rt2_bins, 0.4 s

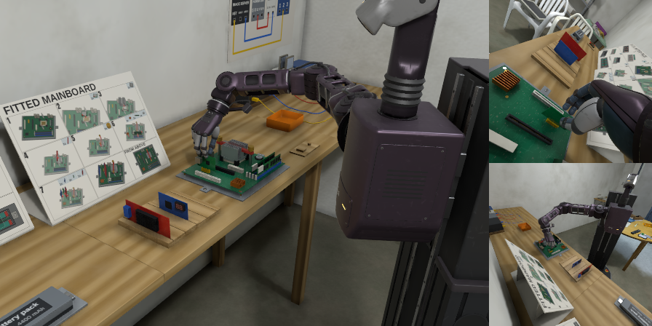R 412 -462 80, 3 -2 -100, 59 81 0, 12, tips 13 27 104, 20 51 105, 5 51 105, -8 34 53, -18 33 48. Base. Camera 317 779 651, -1 -90 -43, -100 -1 5

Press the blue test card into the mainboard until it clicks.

0 143 180 147 126 131 130 220 128 128 128 128 128 128 128 128 128 128 128 129 128 128 128 128 128 128
